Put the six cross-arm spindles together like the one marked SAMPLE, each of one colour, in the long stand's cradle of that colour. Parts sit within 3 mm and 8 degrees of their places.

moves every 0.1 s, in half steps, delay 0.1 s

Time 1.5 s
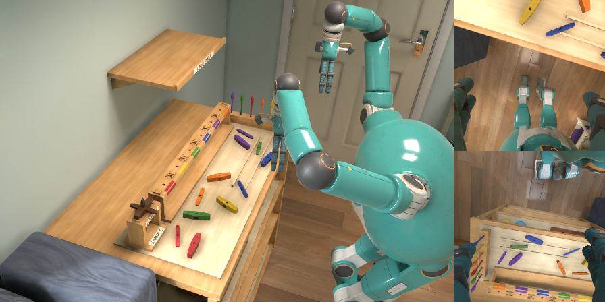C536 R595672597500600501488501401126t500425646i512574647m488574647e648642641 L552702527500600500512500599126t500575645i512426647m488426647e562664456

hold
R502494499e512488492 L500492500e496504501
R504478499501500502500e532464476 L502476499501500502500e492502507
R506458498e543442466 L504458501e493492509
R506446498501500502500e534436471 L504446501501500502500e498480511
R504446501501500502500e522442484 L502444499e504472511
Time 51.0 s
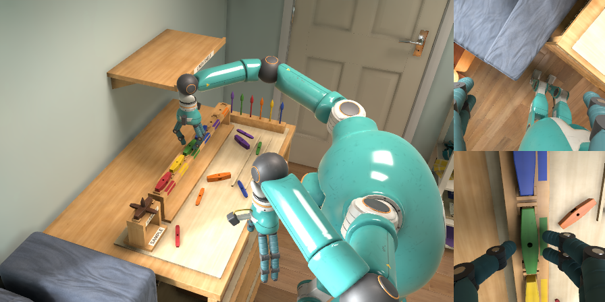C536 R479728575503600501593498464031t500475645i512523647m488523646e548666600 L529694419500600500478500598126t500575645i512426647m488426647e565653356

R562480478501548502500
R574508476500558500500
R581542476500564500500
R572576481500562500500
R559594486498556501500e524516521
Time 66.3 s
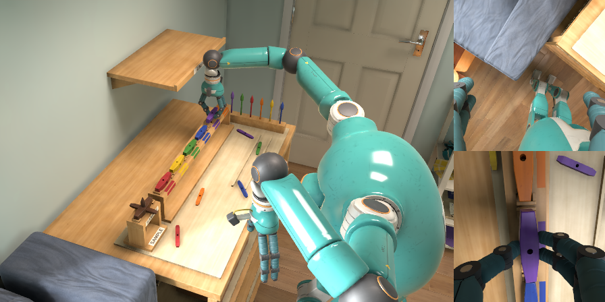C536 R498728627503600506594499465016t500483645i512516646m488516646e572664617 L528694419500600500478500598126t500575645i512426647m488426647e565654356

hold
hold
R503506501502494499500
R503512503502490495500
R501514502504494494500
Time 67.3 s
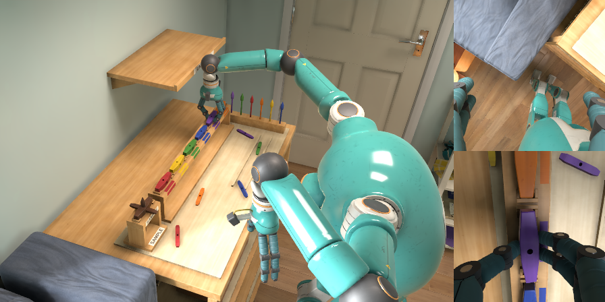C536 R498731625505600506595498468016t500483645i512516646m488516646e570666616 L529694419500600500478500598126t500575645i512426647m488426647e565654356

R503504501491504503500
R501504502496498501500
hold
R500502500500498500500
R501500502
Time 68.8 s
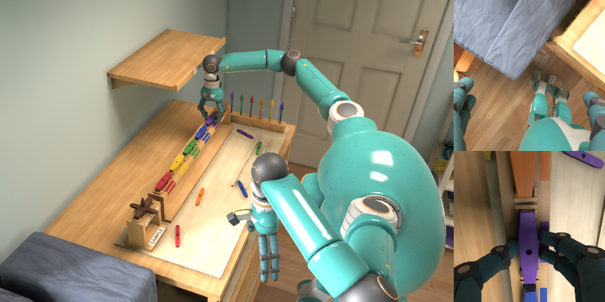C536 R498733625503600501594497467022t500480646i512519646m488519646e571667617 L528694419500600500478500598126t500575645i512426647m488426647e565654356

Ri500504500
Ri500503500
hold
R500498500
R500490500
R502478499
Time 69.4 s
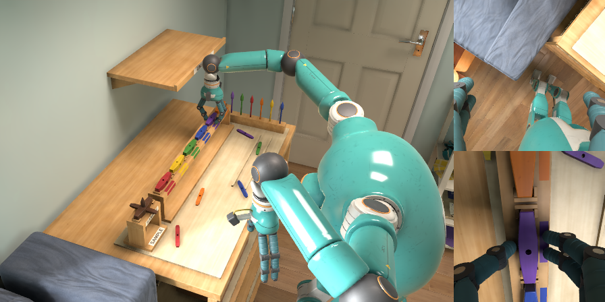C536 R498733625503600501594498467031t500475646i512524647m488524647e571667617 L529694419500600500478500598126t500575645i512426647m488426647e565654356

R511466496501500502500
R524458490
R543462483499500503500
R555470481497500503500
R543478485499500503500
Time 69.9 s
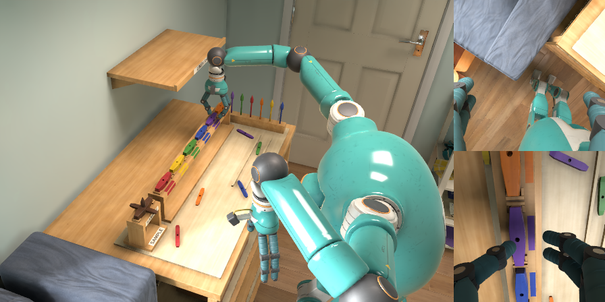C536 R503724623501600501594499467031t500475646i512524647m488524647e578663619 L528694419500600500478500598126t500575645i512426647m488426647e565654356

R524482490
R509490495
hold
hold
hold
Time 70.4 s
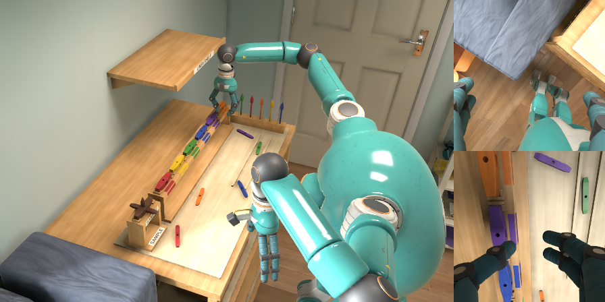C536 R510720621500600500594500467031t500475646i512524647m488524647e585661620 L528694419500600500478500598126t500575645i512426647m488426647e565654356

Rt500497501i500503501m500502501
Rt500485504i500514504m500514504
Rt500470505i500531504m500531504
Rt500458500i500542500m500542500
Rt500463496i500532497m500533497
Ri500522495m500522495
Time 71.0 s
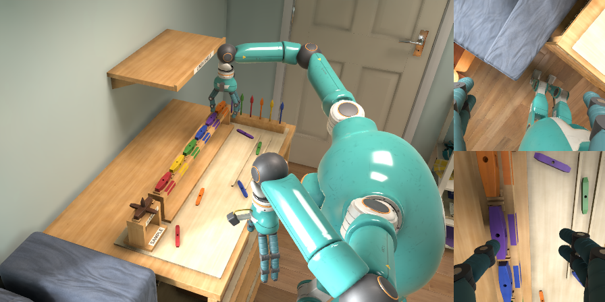C536 R510720621500600500594500467088t500447651i512552651m488552651e585661620 L529694419500600500478500598126t500575645i512426647m488426647e565654356

Ri500510497
hold
Rt500500499
R502500493498504501500t500509500i500492500m500492500
R505500479498508501500t500512500i500488500m500488500
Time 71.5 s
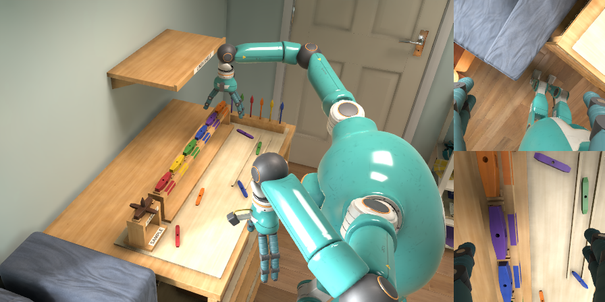C536 R510720621500600500594500467126t500425646i512574647m488574647e585661620 L529694419500600500478500598126t500575645i512426647m488426647e565654356

R508502457497514499500t500511500i500489500m500489500
R511508427495524498500t500508499i500490499m500489499
R510518399493532498500t500506499i500490499m500489499e499494498
R508526383490536497500t500506500i500490500m500489500e485494494
R501530375490538495500t500506500i500489500m500489500
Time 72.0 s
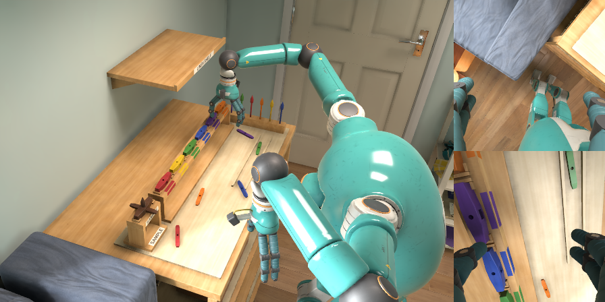C536 R512723602500600496585498448096t500441646i512554647m488554646e585660620 L529694419500600500478500598126t500575645i512426647m488426647e565653356

R494536373490540495500t500507500i500495500m500494500
R487536376490542495500t500508500i500496500m500495500
R477538379489542493500t500509500i500497500
R468542382490542491500t500499500i500496500m500496500e418514465
R460544385490542491500t500499500i500498500m500499500e413518456
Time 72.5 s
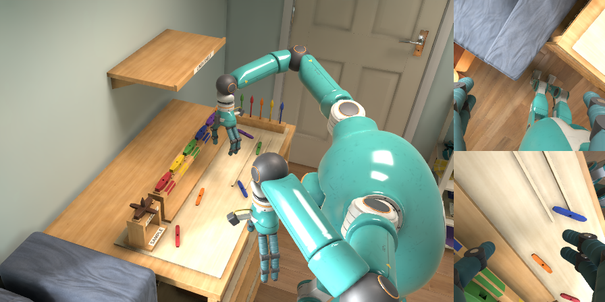C536 R510732571501599488563490423078t500451646i512547647m488545646e572663616 L529694419500600500478500598126t500575645i512426647m488426647e565653356

R451546388491540493500t500503500e415522451
R442548395491540493500i500497500m500498500
R436550406493538492500t500510500i500493500m500493500
R435546423493532492500t500501500i500499500m500499500
R447538444494524496500i500502500m500503500
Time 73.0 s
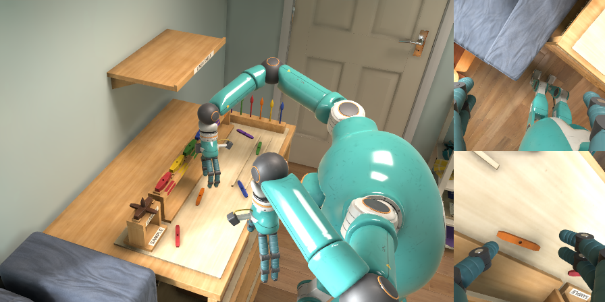C536 R496745541504598479529479406070t500455646i512542647m488542646e548670601 L529694419500600500478500598126t500575645i512426647m488426647e565653356

R463528466497516497500
R480516486497508499500
Rm500501500
Ri500501500
hold
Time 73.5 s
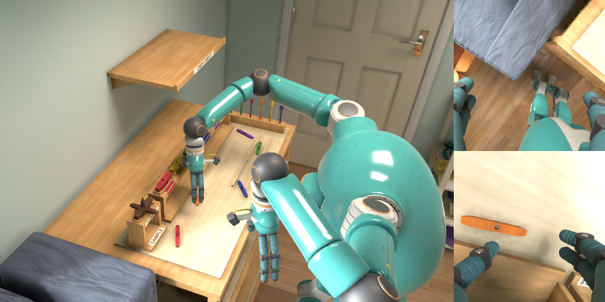C536 R487752532504597476515475404073t500454646i512544647m488544646e540675593 L529694419500600500478500598126t500575645i512426647m488426647e565653356

R500500500
R499506498
R501518497
R502528499
R500530500
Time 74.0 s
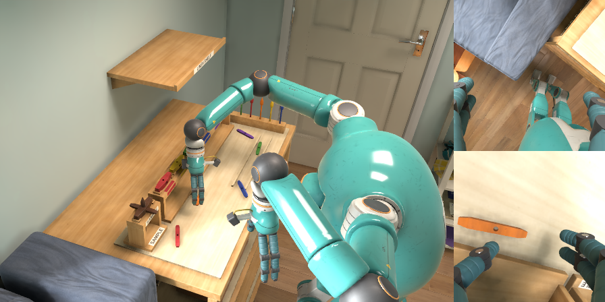C536 R487754532504597476515475404073t500454646i512544647m488544646e540676593 L529694419500600500478500598126t500575645i512426647m488426647e565653356

R504522499
R516510497
R524502496
R524500496
R516500497
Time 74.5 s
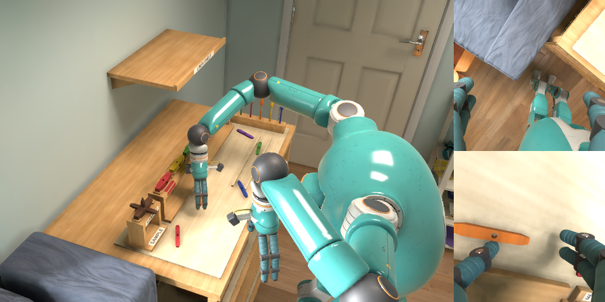C536 R491758531504597476516475404073t500454646i512544647m488544646e540678594 L529694419500600500478500598126t500575645i512426647m488426647e565653356

R508500497
hold
hold
hold
R496492501t500506493i500492489m500491489
R494484502503494501500t500510488i500488484m500488484
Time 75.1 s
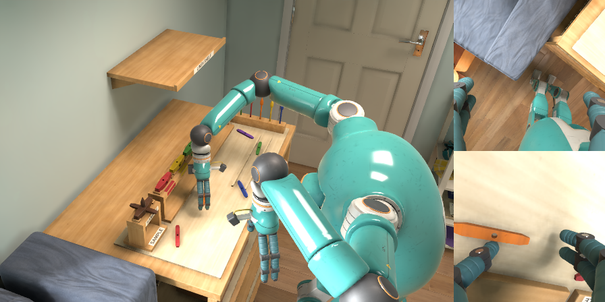C536 R492758531504597476516475404073t500454646i512544647m488544646e541677595 L529694419500600500478500598126t500575645i512426647m488426647e565653356

R505482502505476507500t500512485i500489486m500489486
R521482505508456512500t500510489i500490493m500490493
R534482512512438515500t500507494i500490498m500490498e512472511
R539486516514424516500i500489499m500489499
R531496521515418514500t500503500i500494500m500495500
